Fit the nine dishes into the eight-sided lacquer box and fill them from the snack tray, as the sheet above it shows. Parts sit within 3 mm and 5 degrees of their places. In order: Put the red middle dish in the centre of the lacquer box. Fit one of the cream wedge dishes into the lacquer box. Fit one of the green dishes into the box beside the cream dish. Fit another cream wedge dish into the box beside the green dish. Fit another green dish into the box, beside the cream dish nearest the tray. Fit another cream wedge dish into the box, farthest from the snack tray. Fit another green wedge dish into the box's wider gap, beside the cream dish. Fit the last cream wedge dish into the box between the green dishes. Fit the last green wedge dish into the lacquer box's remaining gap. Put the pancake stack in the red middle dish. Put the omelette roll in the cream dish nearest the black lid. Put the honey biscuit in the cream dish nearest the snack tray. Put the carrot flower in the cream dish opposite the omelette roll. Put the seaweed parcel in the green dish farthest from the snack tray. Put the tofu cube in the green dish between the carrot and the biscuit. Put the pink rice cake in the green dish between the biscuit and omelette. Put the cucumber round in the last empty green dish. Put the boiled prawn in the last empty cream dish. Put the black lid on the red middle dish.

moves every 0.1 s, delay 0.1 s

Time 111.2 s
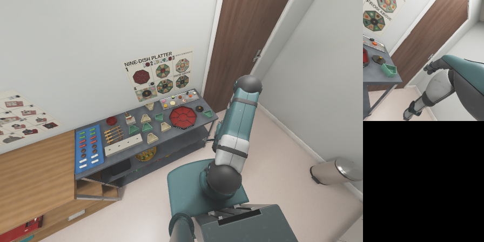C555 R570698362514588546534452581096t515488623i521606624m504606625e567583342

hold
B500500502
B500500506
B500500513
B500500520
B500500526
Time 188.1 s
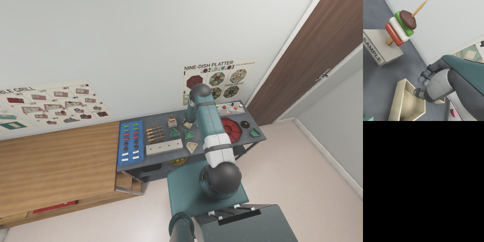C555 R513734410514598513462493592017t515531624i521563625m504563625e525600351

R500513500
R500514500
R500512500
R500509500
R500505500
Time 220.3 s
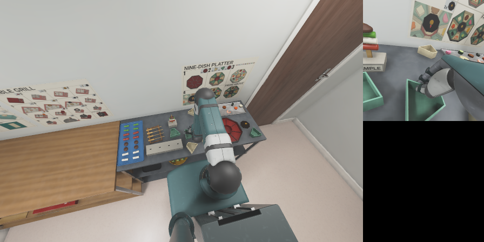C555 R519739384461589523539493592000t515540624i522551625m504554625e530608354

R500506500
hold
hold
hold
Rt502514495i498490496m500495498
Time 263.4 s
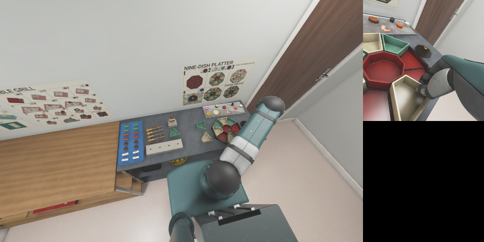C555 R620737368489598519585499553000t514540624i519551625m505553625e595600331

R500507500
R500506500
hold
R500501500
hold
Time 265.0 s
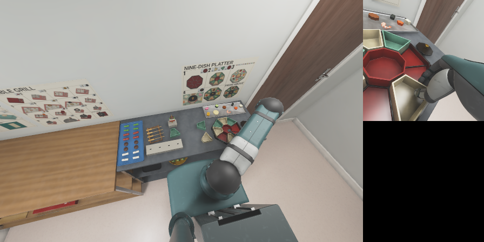C555 R620740368488598518585500553017t514531624i520562625m505563625e595602332

R498485501500499499500
R488478506499494497500i501500500
R476475514498487495500m499500501
R459483524496477491500
R446494532495470488500
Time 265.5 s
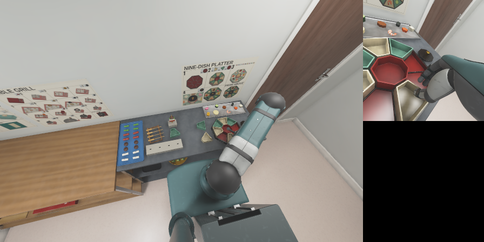C555 R615732371491598516579498561017t515531624i521562625m504563625e591594333

R439500535495467486500
R437500536496466485500
R435500535497466485500
R435501534498467485500
R435501534498467484500
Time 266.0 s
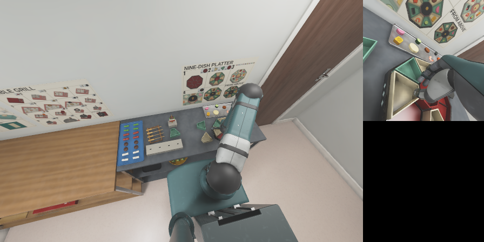C555 R587730387510599507531490594017t515531624i521562625m504563626e571593344

R435501534499467484500
R437502532500468484500
R441503529501470484500
R455509522501478488500
R471514514501486493500
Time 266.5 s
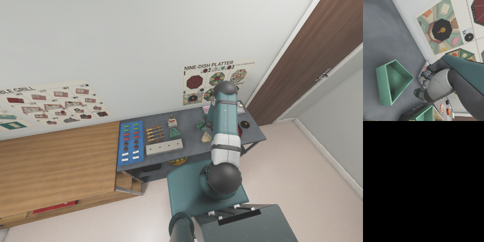C555 R557731404532593518472491596017t515531624i521562625m504563626e549596351

R485511507
hold
hold
R499501500500500500500
R499501500
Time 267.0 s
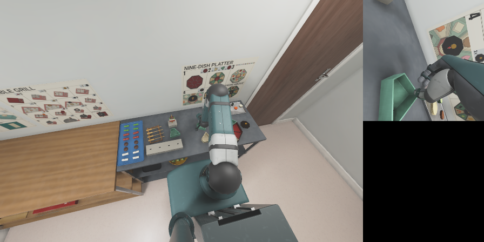C555 R549734408536591523460493591017t515531624i521562625m504563626e544601353

hold
R500505499
R500510499
R500514499
R499514500
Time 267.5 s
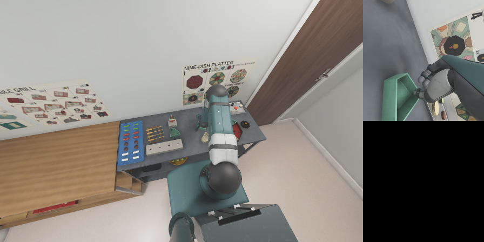C555 R549737408536591523460493591017t515531624i521562625m504563626e544603353

R499513500
R500509500500499499500
R500505500
R500502500500500500500
hold
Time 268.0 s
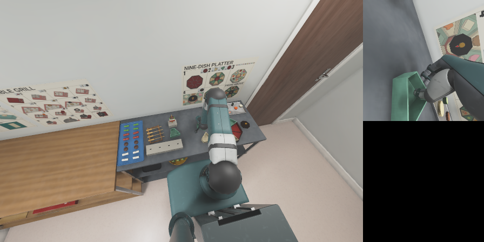C555 R549742408536590523459493591017t515531624i521562625m504563626e544609354

hold
Rt500504500i500496500m500494499
hold
Ri500496500m500494499
Rt500503500i500495500m500495500
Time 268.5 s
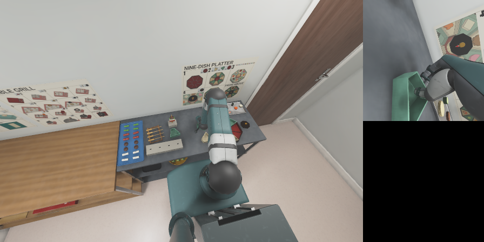C555 R549743408536590523459493591009t515534624i521559625m504558625e544609354

Rt500503500
Rt500503500i500495500m500496500
Rt500503500i500495500m500496500
Rt500504500m500499500
Rt500505498i499497498m501499499
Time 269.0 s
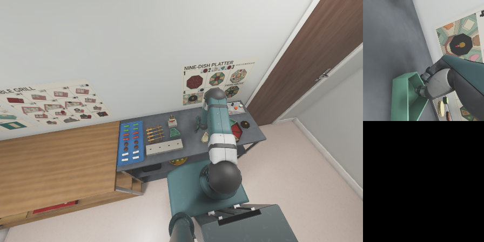C555 R549743408536590523459493591001t515537624i521553626m504553626e544609354

Rt502516494i499491495m501495497
Rt503525488i498484492m501491495
Rt503526488i499483492m500491495
R500499500i499482492m500491495
R500496500i502481491
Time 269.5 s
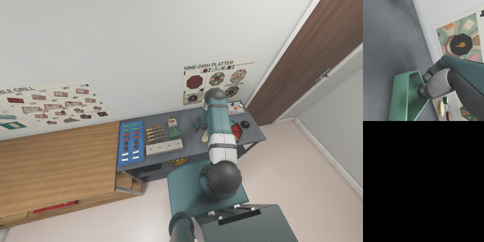C555 R549743408536590523459493591000t515540623i517553625m504552624e544609354

R500493500m501492496
R500492500i499482491
R500492500
hold
hold
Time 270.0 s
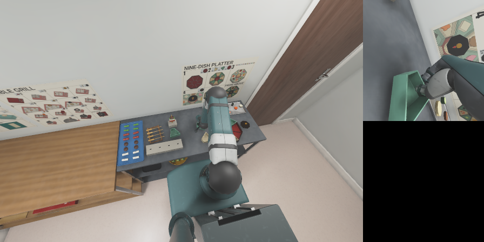C555 R549739408536590523459493591000t516540623i521552625m503551624e544606353

hold
R501492500
R501484500
R501476500
R505473499500501500500
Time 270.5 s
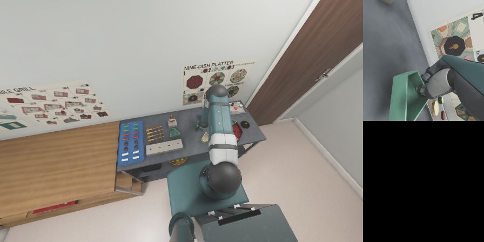C555 R549733408536590523459493591000t516540623i521552625m503551624e544600352

R522476494500504500500
R541483488499508499500
R555492484499510499500
R560499483498511498500
R562501483498511498500
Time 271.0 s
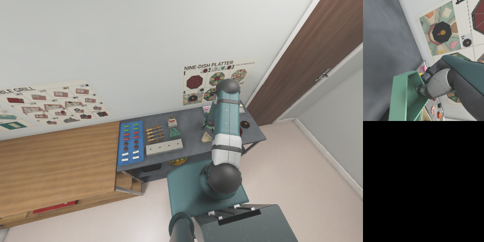C555 R566726403539590518470494595000t516540623i521552625m503551624e552592350

R562501482499511498500
R562501482499511498500
R563501481498511498500t502526487
R563501481498511498500
R562501481498511498500
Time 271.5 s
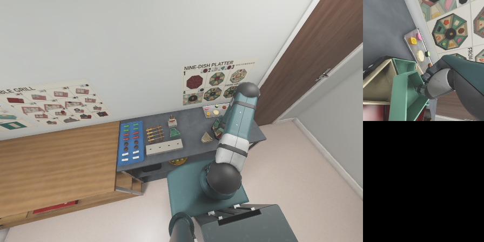C555 R598727393545589507489498599000t516540623i521552625m503552624e571593344

R560501482498510498500
R557501483498510499500
R547501485499508499500
R536500488499506499500t501525488
R521500493
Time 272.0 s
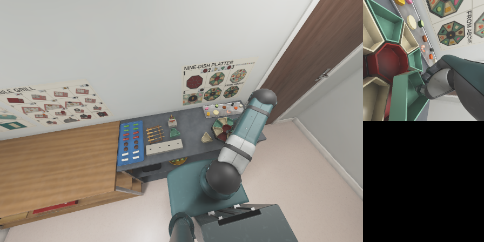C555 R627728384547588496507501600000t515540623i521552625m503552624e588595336

R508499497500502500500
hold
hold
R500505501501500499500
R500511502
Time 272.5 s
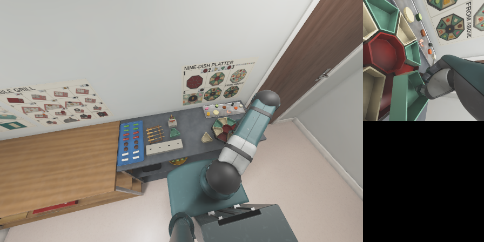C555 R629728384547588496509500600000t515540623i521552625m503552624e589596335

R499516501
R500518501
R499518500
R500514500
R500508500
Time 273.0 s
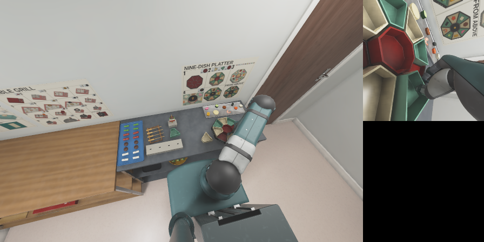C555 R629736384547588496508500600000t515540623i521552625m503552624e590603336

hold
R499500500
hold
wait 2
R500500500
R501502500
